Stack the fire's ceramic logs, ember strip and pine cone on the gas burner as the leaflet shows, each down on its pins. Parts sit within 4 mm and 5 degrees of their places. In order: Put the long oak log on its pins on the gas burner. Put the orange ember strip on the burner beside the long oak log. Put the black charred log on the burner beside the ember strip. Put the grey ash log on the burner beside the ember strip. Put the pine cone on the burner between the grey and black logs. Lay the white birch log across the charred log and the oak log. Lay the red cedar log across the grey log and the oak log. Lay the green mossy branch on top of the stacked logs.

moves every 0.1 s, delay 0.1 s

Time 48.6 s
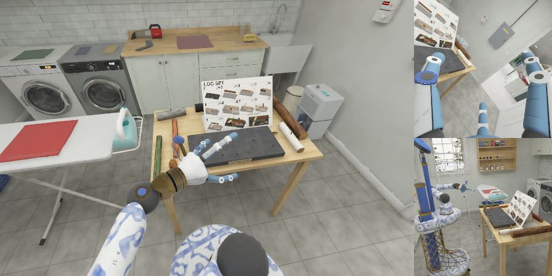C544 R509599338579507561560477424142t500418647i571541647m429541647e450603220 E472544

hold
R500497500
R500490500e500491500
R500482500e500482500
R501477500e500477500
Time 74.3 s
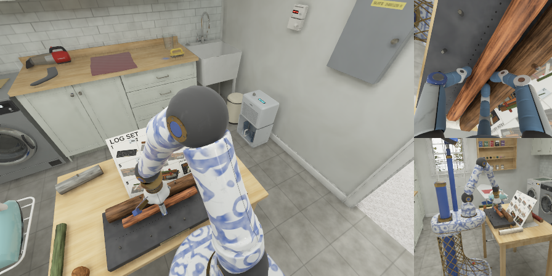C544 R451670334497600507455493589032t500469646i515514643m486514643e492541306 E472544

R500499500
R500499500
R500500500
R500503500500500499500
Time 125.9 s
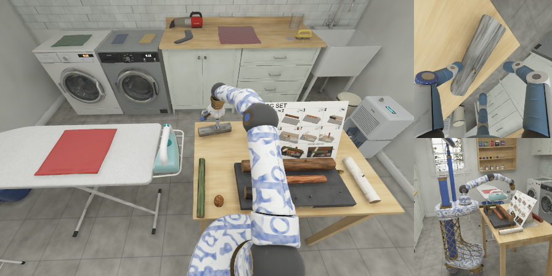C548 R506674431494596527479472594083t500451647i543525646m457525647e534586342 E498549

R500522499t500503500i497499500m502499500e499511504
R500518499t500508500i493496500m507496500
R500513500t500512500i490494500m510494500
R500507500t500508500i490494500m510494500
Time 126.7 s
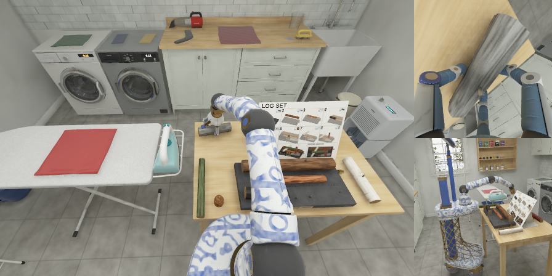C548 R506682431494596527480472594062t500458646i532520646m468520646e534591343 E498549

Rt500517496i486490495m514490495
Rt500521495i488489496m511489496
Rt500522495i493489497m506488497
Rt500520495i494488497
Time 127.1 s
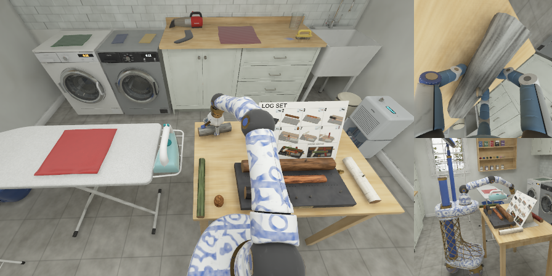C548 R506682431494596527480472594051t500459647i523519644m477519644e534591343 E498549

hold
Ri495486497m505486497
hold
R500498500
R500492500i496486497m504486497
R500483500
R500473497i497486497m503486497
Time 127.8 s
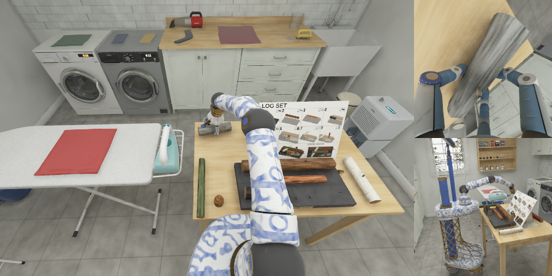C548 R506679431494596527480472594051t500458647i524518645m476518645e534589342 E498549

R499464492499501499500
R497458482498501499500i498486497m502486497
R494458471497501500500
R493464461496501500500
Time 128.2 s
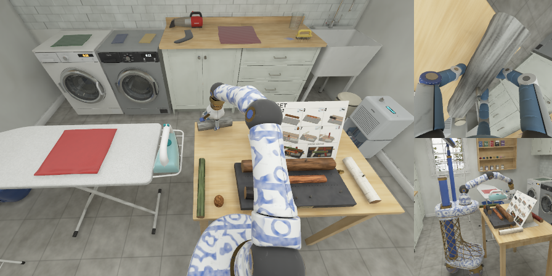C548 R505663424495597526481474595051t500457647i524517645m476517645e535574336 E498549

R492471454496501499500i499486497m501486497
R491478450496501499500e503461472
R490483447496502500500e503465471
R490488447496502500500
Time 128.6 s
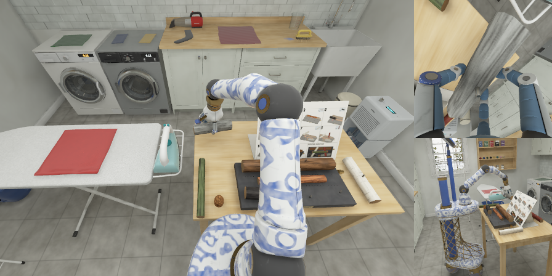C548 R501653402496598521482478596051t500457647i524517644m476517645e536556323 E498549

R490492447496501500500
R491495452
R493497460497501499500
R494499470
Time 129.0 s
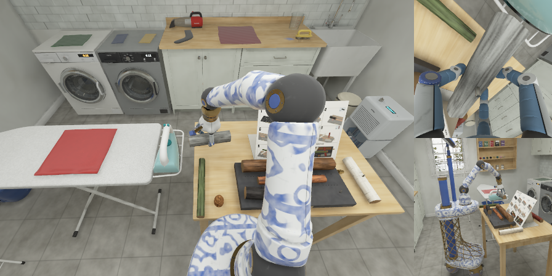C548 R497651380498598518484482597051t500457647i524517644m476517645e534545312 E498549

R496500479498500500500
R499500489t500522494i500486498m500486498
hold
R499499500499500500500
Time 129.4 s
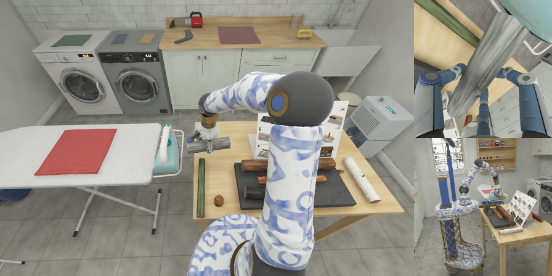C548 R496651376497599517484483597052t500457647i524516645m476516645e533543309 E498549

hold
R500499500
hold
B499498500
B498493500
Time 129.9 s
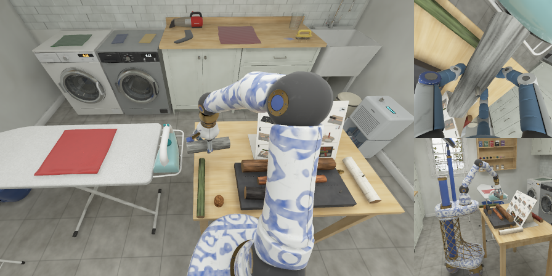C548 R496651376498599516484483597052t500457647i524516645m476516645e533544309 E498549

B497488500
B496483500
B495478500
B493473500
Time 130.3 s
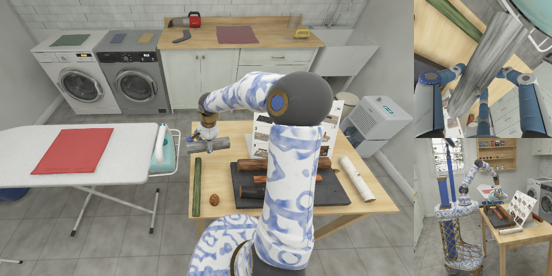C548 R496651376498599516484483597052t500457647i524516645m476516645e532544309 E498549

B492469500
B491465500
B491461500
B490458500
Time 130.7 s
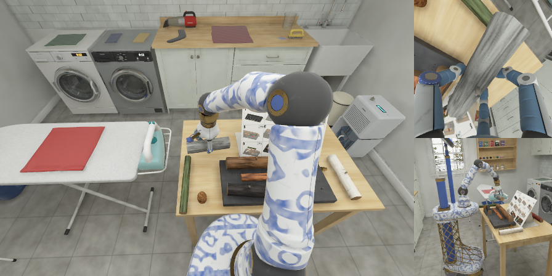C548 R496651376498599516484483597052t500457647i524516645m476516645e531544309 E498549

B489455500
B488453500
B487451500
B487448500
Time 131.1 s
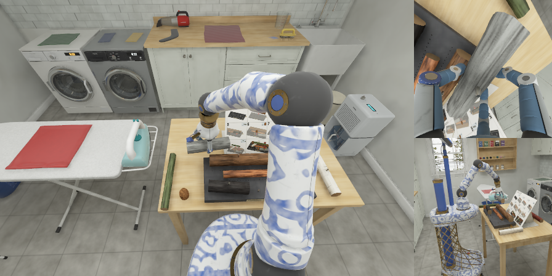C548 R496651376498599516484483597052t500457647i524516645m476516645e533544309 E498549

B487446500
B486446500
B486446500
B487447500
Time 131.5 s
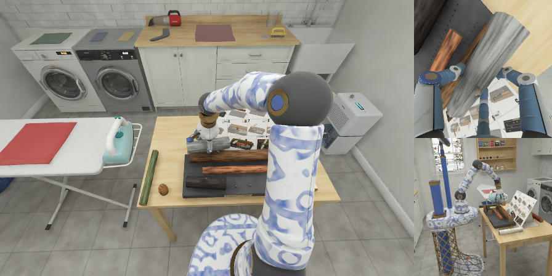C548 R496651376497599516484483597052t500457647i524516645m476516645e530544310 E498549

B487447500
B487448500
B487449500
B488452500
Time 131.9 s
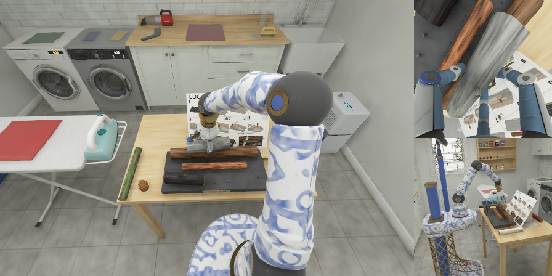C548 R496651376497599516484483597052t500457647i524516645m476516645e533544309 E498549

B488454500
B489457500
B490460500
B491464500
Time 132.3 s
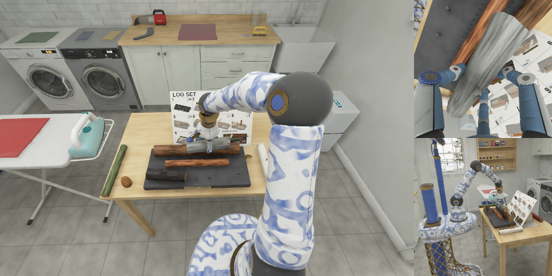C548 R496651376497599516484483597052t500457647i524516645m476516645e533544309 E498549

B492468500
B493472500
B494476500
B495481500
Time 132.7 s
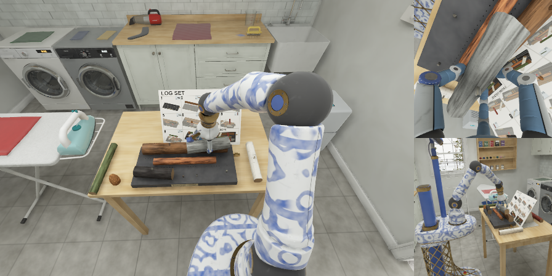C548 R496651376497599516484483597052t500457647i524516645m476516645e533544309 E498549

B496486500
B498491500
hold
hold
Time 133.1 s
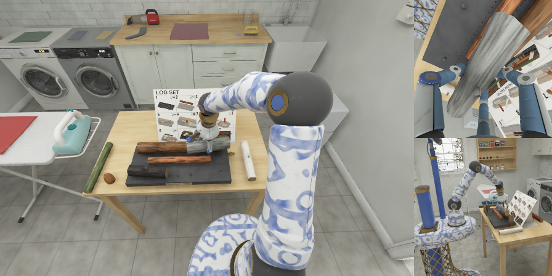C548 R496651376497599516484483597052t500457647i524516645m476516645e533544309 E498549

hold
hold
hold
hold
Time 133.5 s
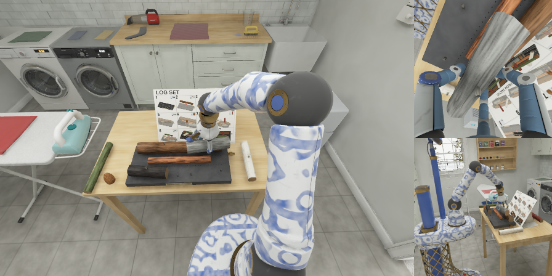C548 R496651376497599516484483597052t500457647i524516645m476516645e533544309 E498549

R499500492
R497502484
R495507474500501500500
R495513467
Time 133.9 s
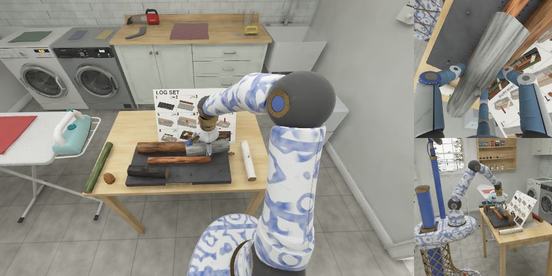C548 R495654368498599517485483597052t500457647i524516645m476516645e532541306 E498549

R495520468500501500500
R496525475500501500500
R497525485
R499519493
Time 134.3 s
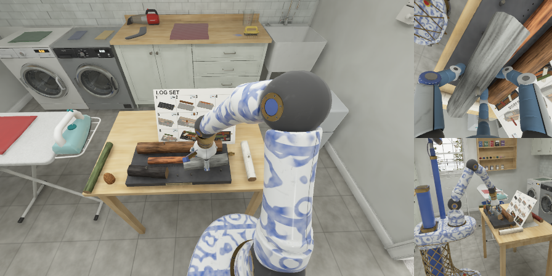C548 R493663359498598517486483597052t500457647i524516645m476516645e528541305 E498549

R500509497500501500500
hold
R500499500
hold
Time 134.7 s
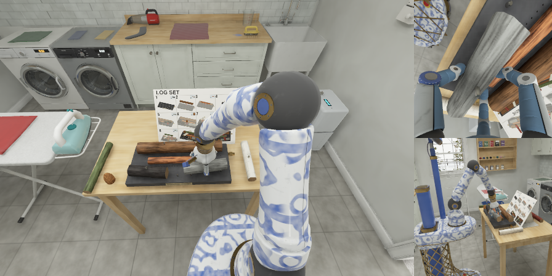C548 R493666359498598517487483598052t500457647i524516645m476516645e526542306 E498549

hold
hold
R501502498500499500500
R502505497501499500500
R502507498
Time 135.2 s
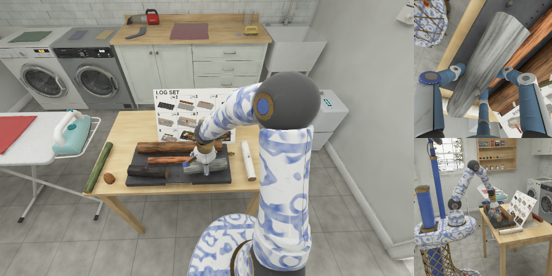C548 R493667358498598517486482597052t500457647i524516645m476516645e526542306 E498549

R501507499501499500500
R501508500
R500508499
R500508499
